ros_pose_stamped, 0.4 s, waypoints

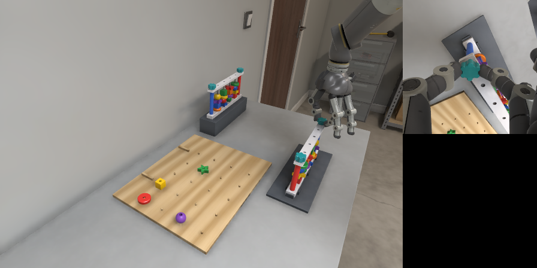R 468 -390 166, 0 0 -100, -78 63 0, 21, tips 0 -23 176, 30 95 176, 0 21 178, -30 94 176. Base. Camera 469 536 595, 40 -76 -52, -88 -47 1
pose: {position: {x: 0.4676, y: -0.3901, z: 0.1655}, orientation: {x: 0.431, y: -0.903, z: 0.001, w: 0.000}}
gripper: {position: 0.0213}
thumb: {thumb_x: 0.0000, thumb_y: -0.0232, thumb_z: 0.1758}
index: {index_x: 0.0303, index_y: 0.0949, index_z: 0.1764}
middle: {middle_x: 0.0000, middle_y: 0.0214, middle_z: 0.1776}
ring: {ring_x: -0.0303, ring_y: 0.0940, ring_z: 0.1759}
base: {forward: 0.0000, left: 0.0000, turn_left: 0.000}

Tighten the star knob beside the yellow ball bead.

pose: {position: {x: 0.4677, y: -0.3898, z: 0.1661}, orientation: {x: 0.350, y: -0.937, z: 0.000, w: 0.000}}
gripper: {position: 0.0266}
thumb: {thumb_x: 0.0000, thumb_y: -0.0261, thumb_z: 0.1761}
index: {index_x: 0.0303, index_y: 0.0950, index_z: 0.1756}
middle: {middle_x: 0.0000, middle_y: 0.0251, middle_z: 0.1781}
base: {forward: 0.0000, left: 0.0000, turn_left: -0.001}
